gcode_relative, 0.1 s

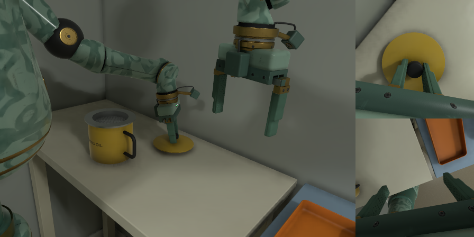R 416 -228 246, 0 0 -100, 0 -100 0, 110. L 537 119 31, 13 -16 -98, -74 -67 1, 29. Base. Camera 42 -514 417, 58 73 -37, 79 -61 6

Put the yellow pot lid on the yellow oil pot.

T2 G91 G1 X-2.8 Y1.1 Z13.7 A0.0 B0.0 C0.0 S18.8
